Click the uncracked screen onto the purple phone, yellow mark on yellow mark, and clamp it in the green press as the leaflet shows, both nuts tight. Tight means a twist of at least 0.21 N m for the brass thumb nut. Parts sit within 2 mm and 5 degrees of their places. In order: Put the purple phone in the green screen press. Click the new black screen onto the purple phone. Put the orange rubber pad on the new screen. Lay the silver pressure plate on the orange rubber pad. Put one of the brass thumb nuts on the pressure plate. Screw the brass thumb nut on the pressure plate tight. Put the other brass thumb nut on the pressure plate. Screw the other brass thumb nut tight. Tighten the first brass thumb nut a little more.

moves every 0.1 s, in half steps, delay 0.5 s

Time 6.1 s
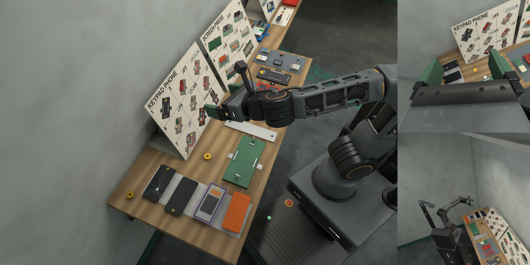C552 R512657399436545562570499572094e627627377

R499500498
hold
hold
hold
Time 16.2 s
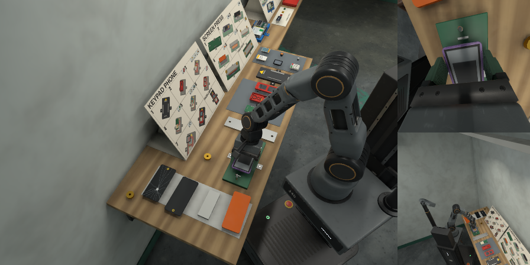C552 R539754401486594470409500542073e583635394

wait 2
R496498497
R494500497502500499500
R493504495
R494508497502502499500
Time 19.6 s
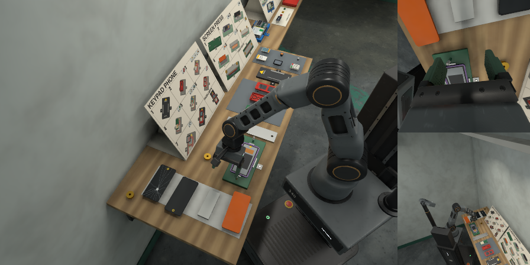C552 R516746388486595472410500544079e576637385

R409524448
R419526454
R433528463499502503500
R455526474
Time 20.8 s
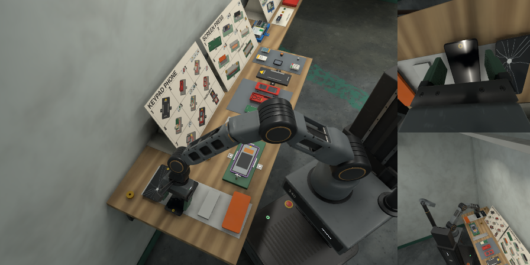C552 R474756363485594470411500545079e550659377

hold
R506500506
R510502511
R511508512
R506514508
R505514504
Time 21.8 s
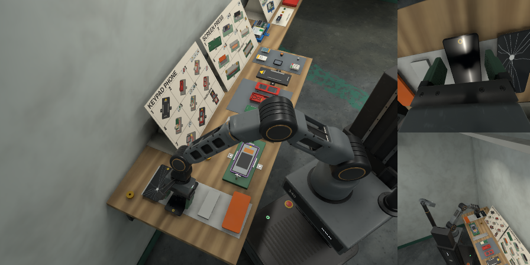C552 R476758365484594469411500545079e551658378

hold
R500500500
hold
hold
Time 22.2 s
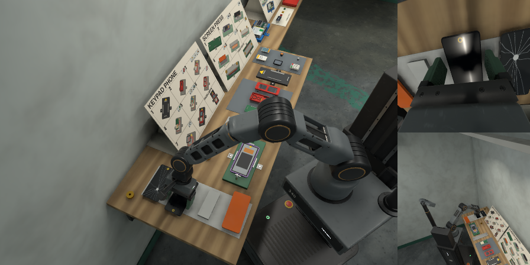C552 R477759365484594469411500545079e550659378

hold
R500500500500500500493
hold
hold
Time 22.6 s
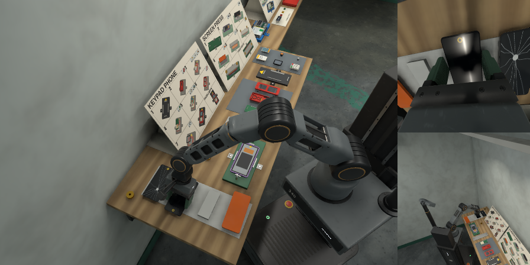C552 R476759365484594469411500545069e550659378

R502480504502496504504
R508460511506486508500
R525446530520462521500
R541448548533436532500
R552456561543420534500
R556468563547414529500
R556480563548412522500
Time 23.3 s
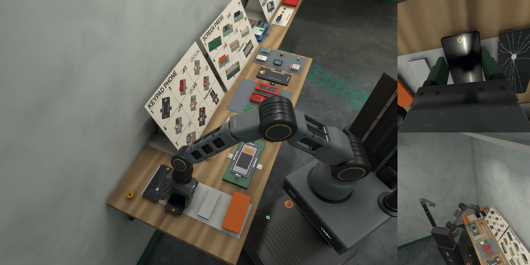C552 R477755366483594471409496541068e552656378

R558484562550412517500
R559488564549410508500
R561492563552410500500
R561496563550410492500
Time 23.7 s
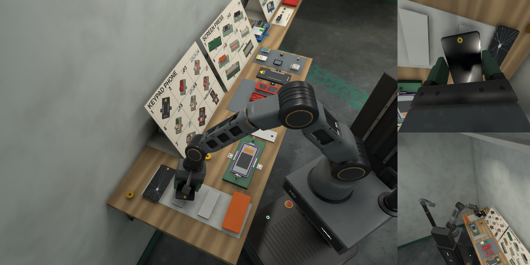C552 R487746378472595485406470486069e565644379

R561498563547410486500
R561498565543410479500
R561500565541410471500
R562504562538410464500
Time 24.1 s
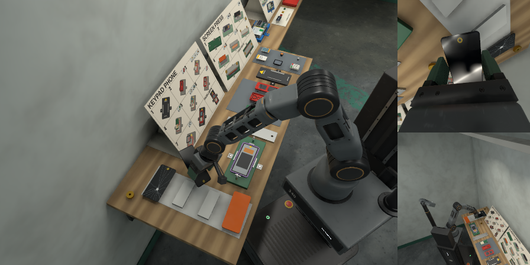C552 R499743391470595501439481423069e574637381

R562506562533410460500
R564508561528412454500
R564508561522414448500
R559512555515422447500
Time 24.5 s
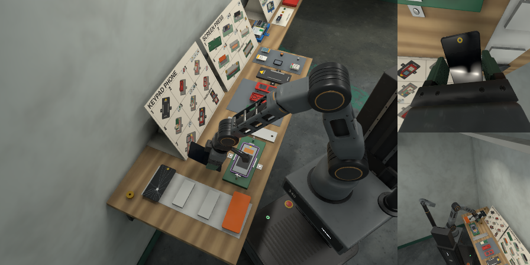C552 R512743404478597514499514401069e580634383

R550514548510432450500
R537516535506450460500
R524514524503470471500
R513510511501486486500
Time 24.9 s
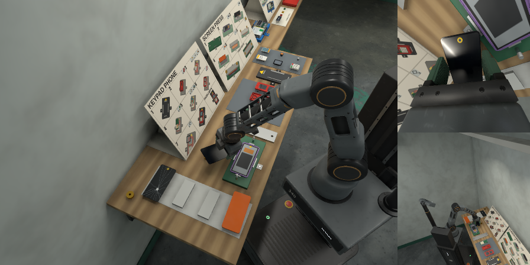C552 R525744416496597525563522426069e581634386

hold
hold
hold
hold
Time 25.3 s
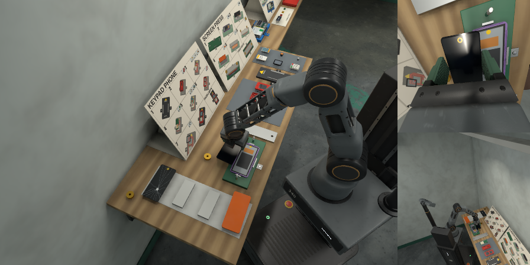C552 R533747424513594531590502456069e578636389

hold
hold
R506500494
R515500490
R526500481
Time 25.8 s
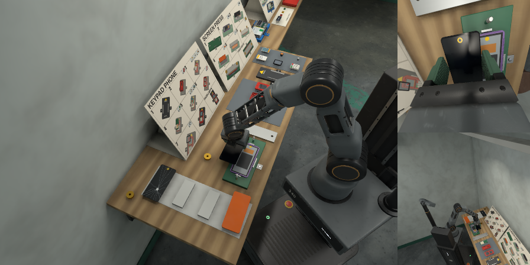C552 R534748424515594532590500457069e577637389

R534502475
R539506470
R537512471
R530522480
R519530488497502499500
R510530493
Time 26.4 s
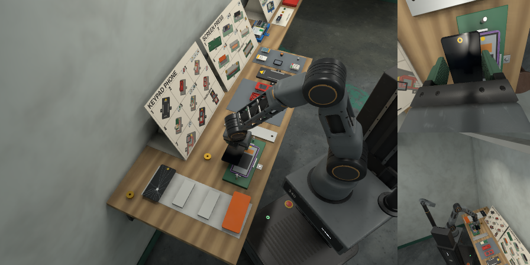C552 R538748422515594532590500457069e580635387

R503524496
R502516499
R500510500
hold
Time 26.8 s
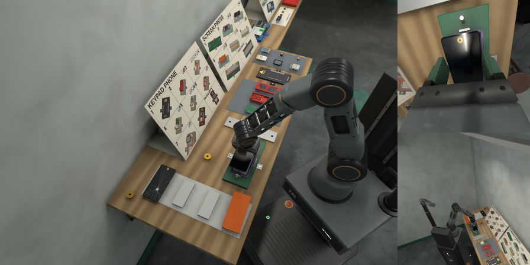C552 R545752417515594532590500457069e581634386

hold
hold
R500500500500500500510
hold
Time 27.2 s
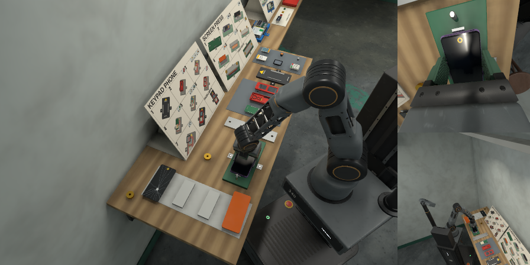C552 R545756416515594531590500456069e578636387

hold
hold
hold
hold
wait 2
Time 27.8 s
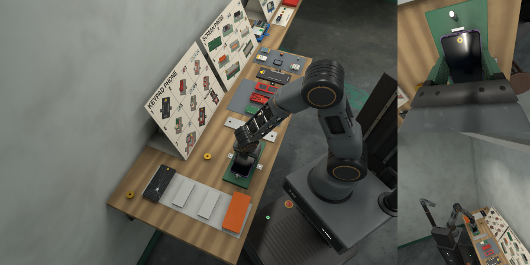C552 R545757416515594531590500457076e578636387

R500494500
R499488498
R495490491
R493496486
R493498490
R498500496
hold
